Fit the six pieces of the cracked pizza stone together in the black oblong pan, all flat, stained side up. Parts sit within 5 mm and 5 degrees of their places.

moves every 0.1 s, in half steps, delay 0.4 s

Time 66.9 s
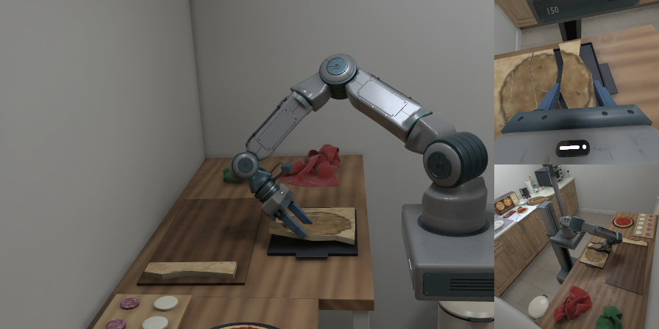C517 R526661617565573480471499404064e556570657

R500502500
hold
hold
hold
R500502497497500492500
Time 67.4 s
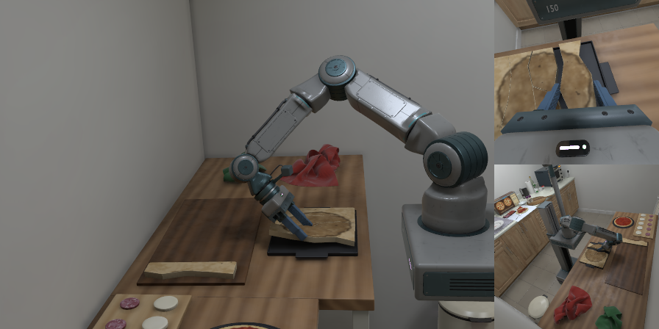C517 R526662617565573480472499404064e555571657

R499508496495500486500
R499514496
R502514499499500496500
R506508498
R506502498
R503502500499500498500
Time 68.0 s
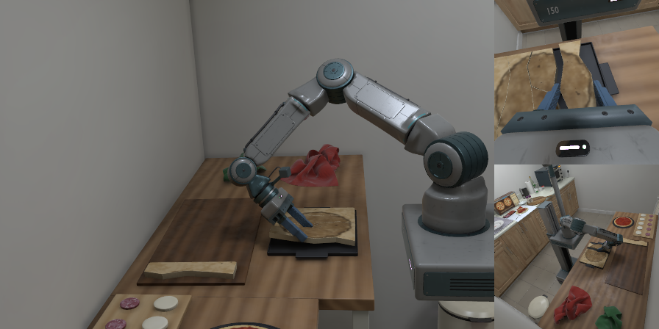C517 R526664617568570478472498404064e553574657

R501504502499500496500
R500506500498500494500
R499506498499500496500
R500504500500500497500
hold
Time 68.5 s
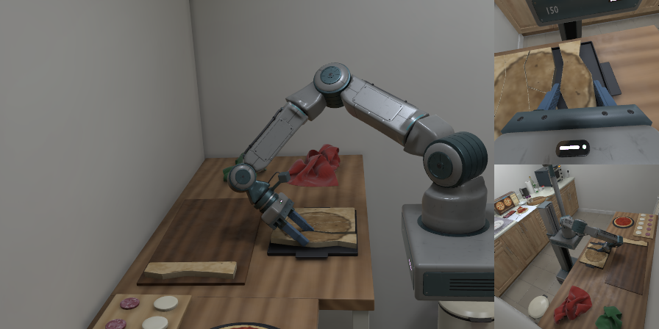C517 R527666616570568478472498404064e552576657

hold
hold
hold
R500500500500500500510
R500500500500500500504
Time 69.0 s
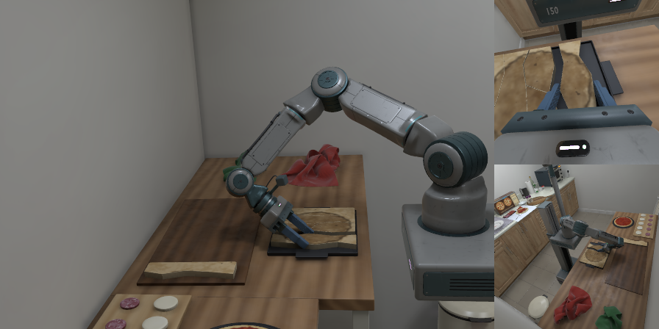C517 R527668616572566478472499404064e551578657

hold
hold
R503498498506504498500
R506494495515512496500e502488496
R510492490521520494504e502482493
R513490490524524492500e502476489
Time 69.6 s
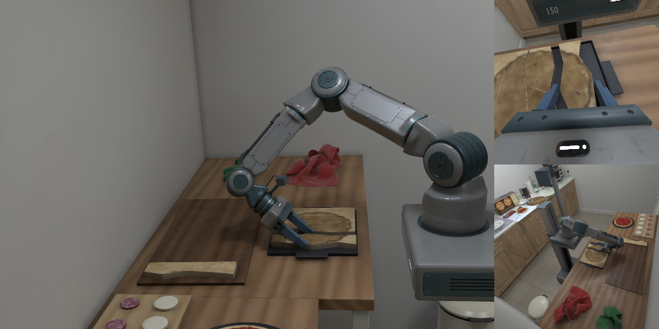C517 R527668617572566478472498404068e551578657

R520492490522520493500e504474489
R530494493515512496500
R532496499506506498500
R522498509
R509500516
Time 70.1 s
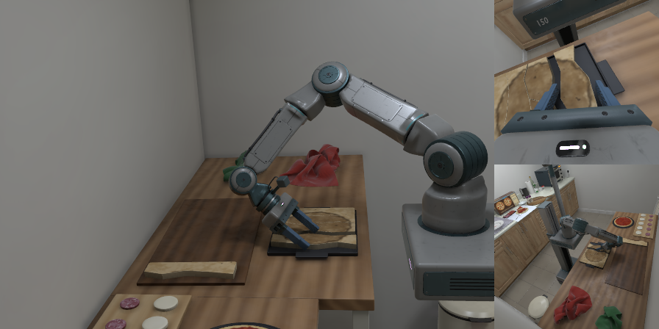C517 R529666615572566477458515411072e551574655

R504500519
R503500520
R503500518
R502500513
R502500509
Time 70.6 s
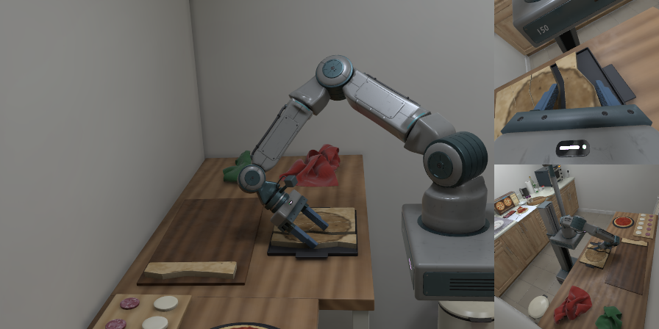C517 R535665616572566477455520413073e554570656

hold
hold
hold
hold
R499492498502500499497
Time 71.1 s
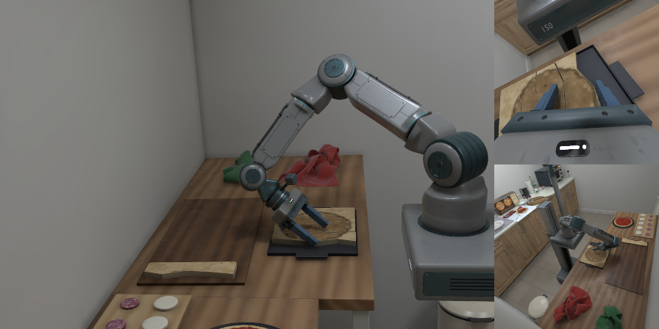C517 R535665619572566477455519413073e555570657

R499480496
R494470492500506500495e512484499
R488464487498512501493e514484502
R478468484498522501500e514486502
R470476480498530501500e512490503
R464486479498534501500e510498507
R460490477498538504500e510500510
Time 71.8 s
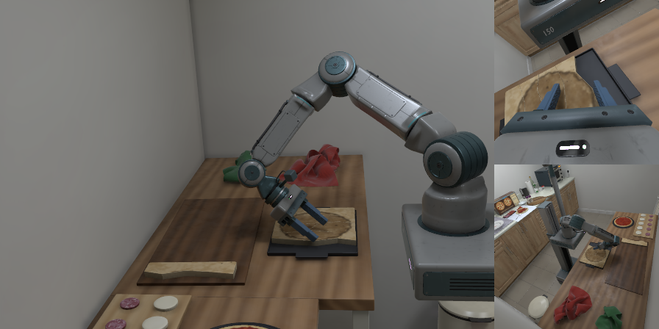C517 R535663619572566478455520413065e556568656

R460494477498540504500e512500509
R460494477498538501500e512500509
R460494477498538501500e512500509
R459494478500538503500e513496508
R458494481500540503500
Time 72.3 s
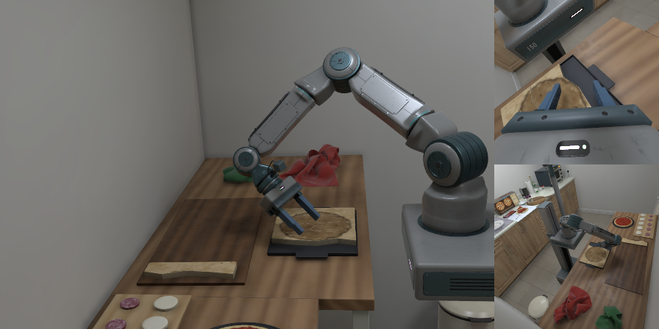C517 R526656613561567458432518429062e559566657

R457494480498540504500
R457496480498538504500
R457496480501538504500
R458496481501540504500
R457496482500540503500e516492505
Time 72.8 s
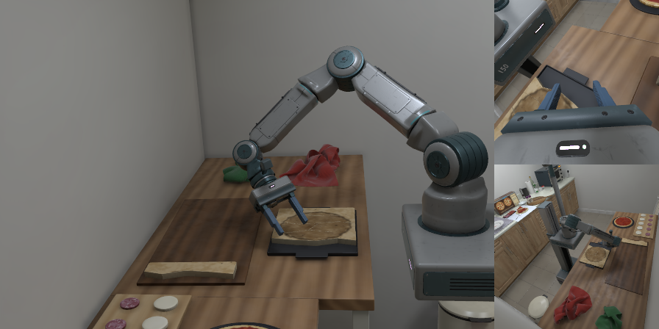C517 R516654607541567438411516458062e562565659

R458496484500538503500e514494505
R456496485502538503500e511490502
R458496484502540503500e512486499
R458498484500540503500
R458500484500538503500
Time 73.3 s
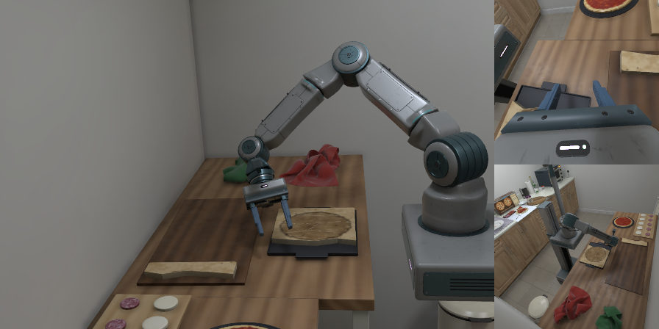C517 R504653602514568428401513492062e566563660

R456500485502538503500
R456500485502538503500
R458500487502540503500
R459500488502540503500
R459500488502538503500
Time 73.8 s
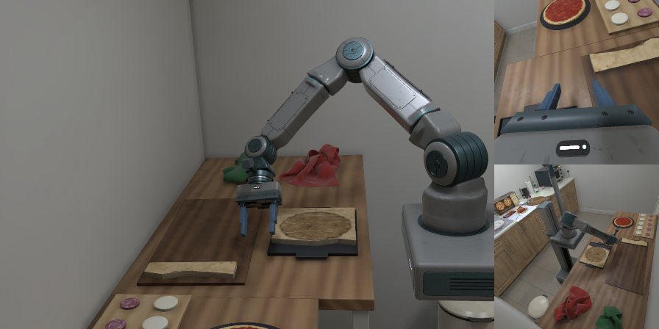C517 R494653598489568428404511524062e568560660

R459502488504538502500
R459504488503538500500
R459504488503538500500
R458504491502540503500
R460504490504540502500
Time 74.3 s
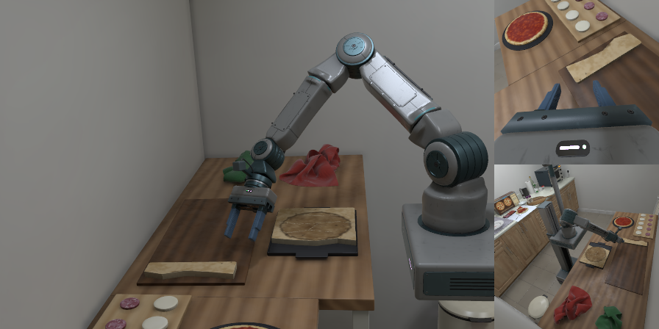C517 R481653594461569439420507560062e567557656

R463504490503538500500
R460502490504538502500
R461504492504540502500
R462506493503540500500e460492447
R463506490503538500500e460492440
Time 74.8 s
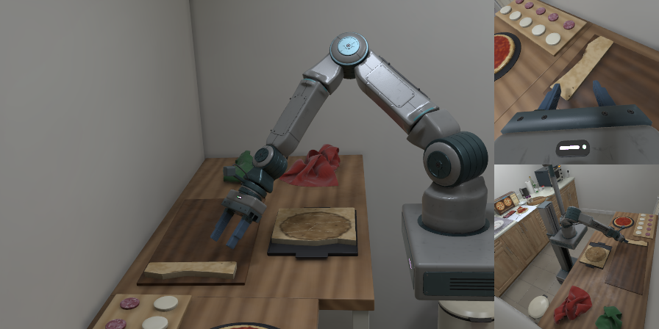C517 R470654592441570459446505584062e561555651

R463504490504538499500e460496440
R466506491504538499500e460502443
R465508494504538499500
R470512493504534499500
R478514494503526500500
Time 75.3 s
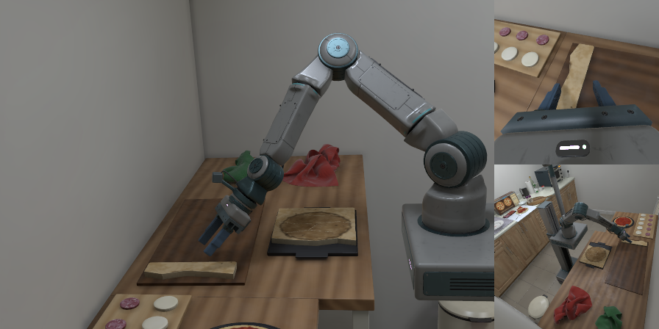C517 R461655590431570481476503597062e551554639

R485516496503518500500
R492516499500510500500
R496514498500504500500
R498506501
R500502500
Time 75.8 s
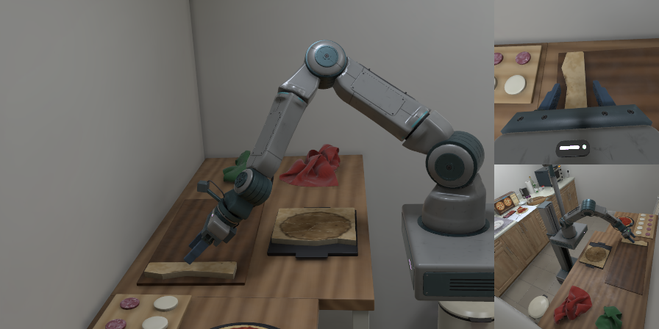C517 R451657587429570508511500599062e541557625

hold
hold
hold
hold
hold
hold
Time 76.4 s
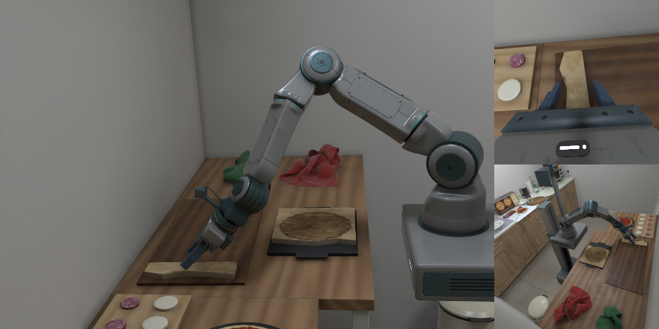C517 R450660587430570512515499599062e539559624

R500514500
R497528500
R497530500
R500520500
R503512500
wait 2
R500500500500500500460
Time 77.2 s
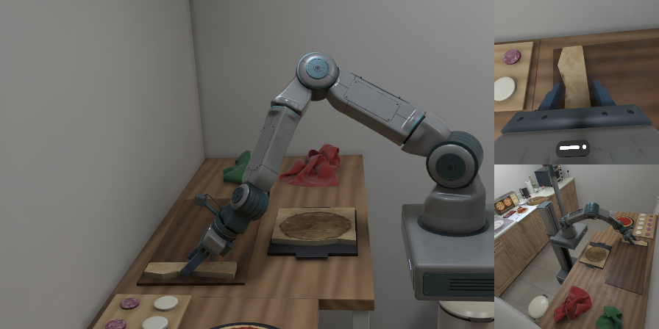C517 R450665587430570512516499599062e536563624

R500500500500500500460
R500500500500500500460
R500500500500500500490
R500500500500500500490
R500500500500500500490
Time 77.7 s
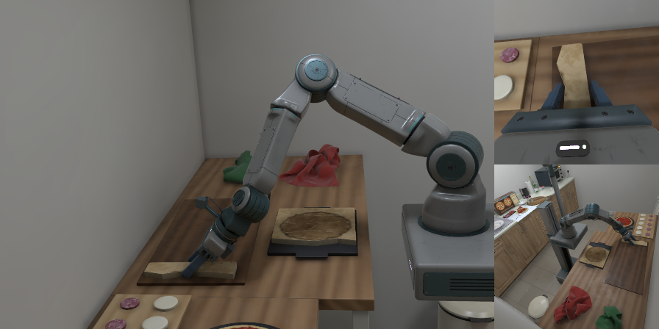C517 R450666587430570512515499599046e536564625

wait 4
R500486500
R502472499500498500500
R507462500500490500500
R514462502500484500500
R518470504501476502500
R524480502503468500500
R528488501502464499500
R531490502500462500500
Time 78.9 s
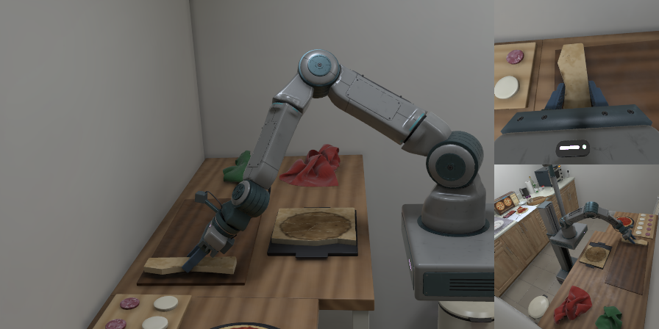C517 R451662586430571509512499599046e538560625

R531492502500462500500
R531492502503462500500
R533492500503462500500
R532492503500462500500
R532492503500462500500
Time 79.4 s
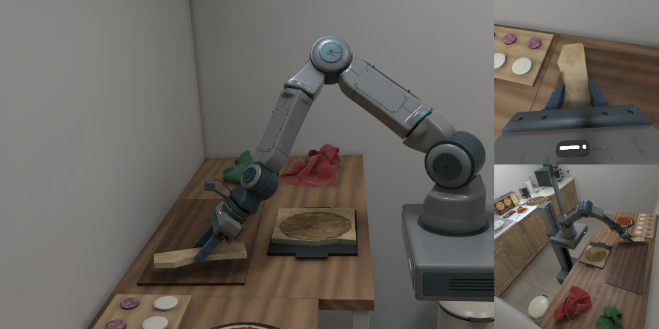C517 R457657587430571490483498599046e547554633

R532492503501462502500
R534492502501462502500
R534492502500462500500
R532494503501462502500
R532496503501462502500
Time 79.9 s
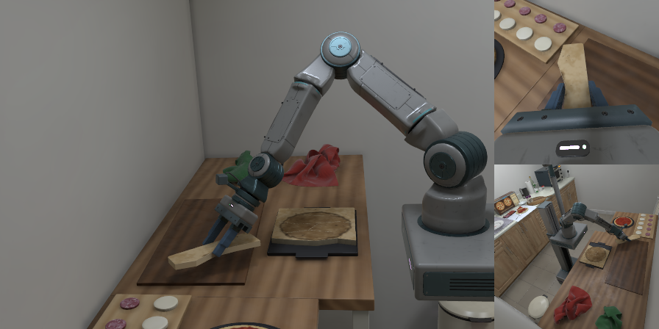C517 R465655588438571467450496586046e555554643

R534494505501462502500
R535494506501462502500
R535494504501462502500
R535496504501462502500
R536496505501462502500
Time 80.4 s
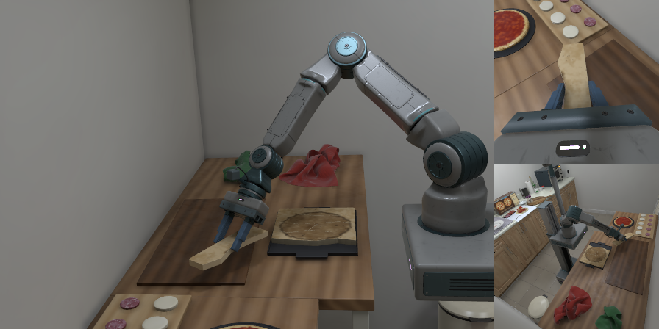C517 R474654588453571448423494563046e561555650

R536496505500462500500
R535496506500462500500
R535498506501462502500
R536498508500462503500
R536498508500462503500e497518512
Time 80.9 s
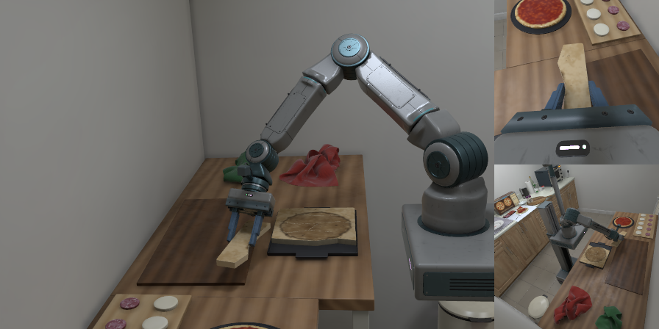C517 R484654589473572436405492532046e564557654

R534498509501462502500e496518511
R536500508501462502500e492514506
R536500508498462501500e491512502
R536500508498462501500e490510500
R534500509500462503500e489510498
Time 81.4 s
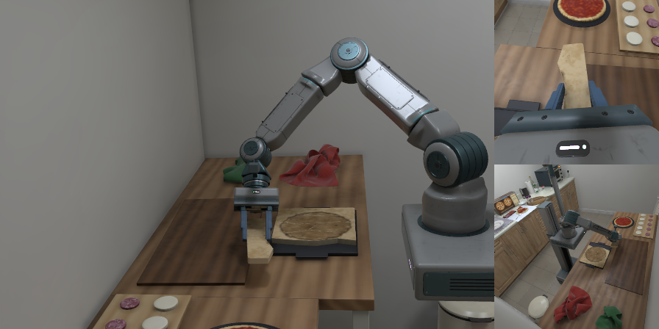C517 R493653591496572431401491496046e563560656

R534500509500462503500e489508498
R536500511500462500500e489510498
R536500511500462500500
R536502511500462503500
R536502511500462503500
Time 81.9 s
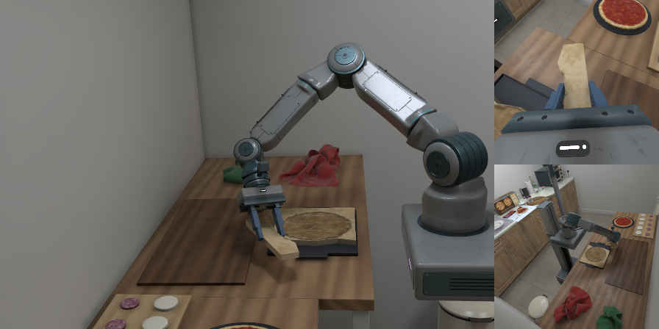C517 R503654594519572434408489462046e561563657

R534502512498462501500
R534502512498462501500
R534502512498462501500
R535502514498460501500e489506496
R532504513498460501500e490508497
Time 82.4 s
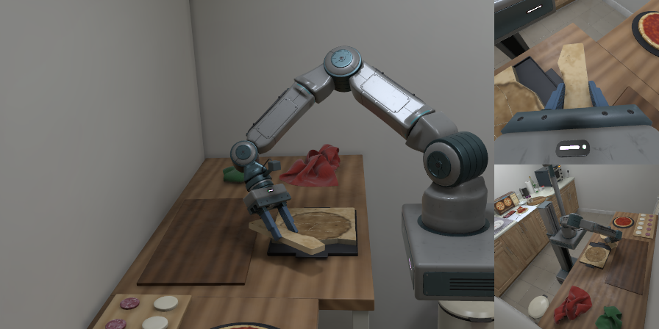C517 R513654597540573445428488432046e558565656

R532504513498462501500e491504494
R531504512498464501500e492502493
R528506511500468500500
R521514512500474500500
R513516508500482500500
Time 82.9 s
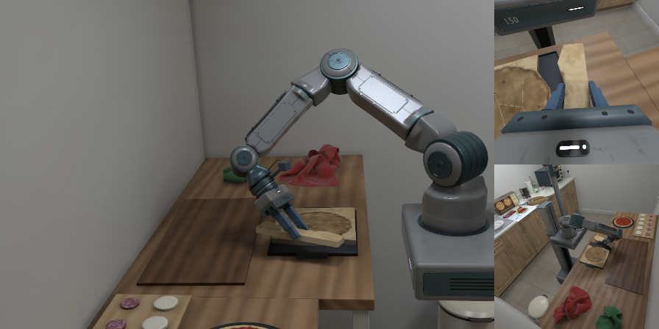C517 R521656600555573459454486412046e556566655

R508510504500490500500
hold
hold
hold
R500504500
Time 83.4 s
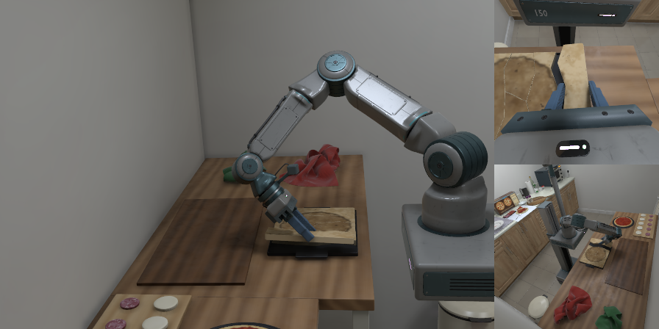C517 R528659603564573477482485403046e553567653

R500508500
R500506500
R500502500
hold
hold
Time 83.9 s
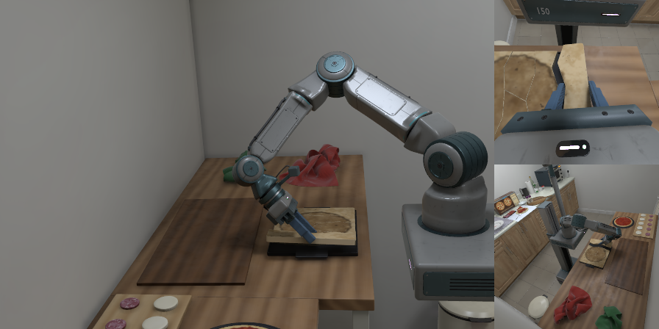C517 R528660603564573478484485402046e553568653

hold
R500506500
R500514500499498498500
R500518500
R502516499
R504510499
R507502500
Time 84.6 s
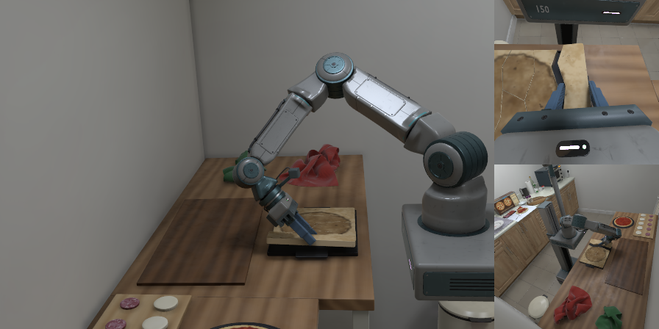C517 R529662603564573478484485402046e553568653

R504502499499500498500
R500504500499500496500
R500506500499500496500
R500504500499500496500
R500502500499500496500
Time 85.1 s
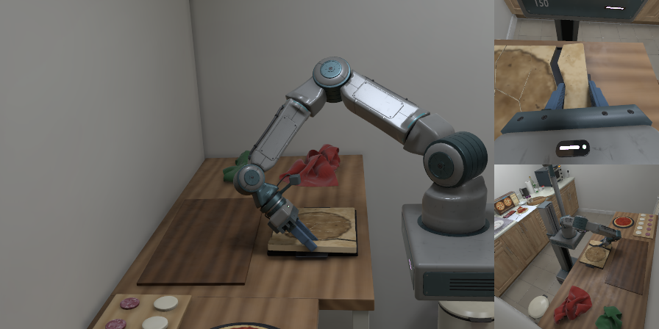C517 R529665603565573479485485402046e551571653

hold
hold
hold
hold
R500500500500500500510
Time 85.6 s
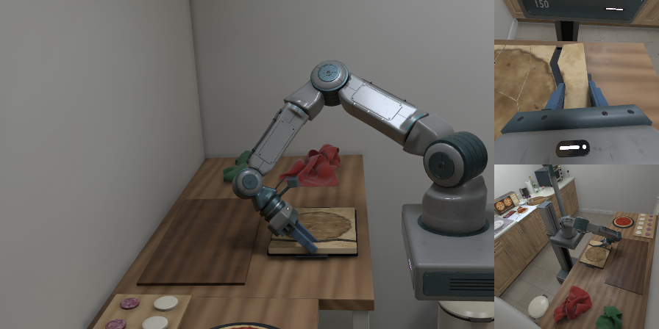C517 R529667603568570478484485402046e549573653

R500500500500500500504
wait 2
R502500499504506499500e502502503
R504498499512512496500
R504494499518518494500
R505492496522522493503
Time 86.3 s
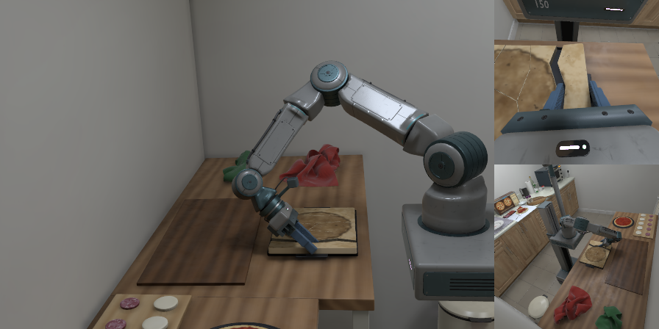C517 R529667603568570478484485402050e549573653

R505494496524524492500
R506494498523524490500
R506494501520522493500
R505494504516516495500
R504496509510510497500
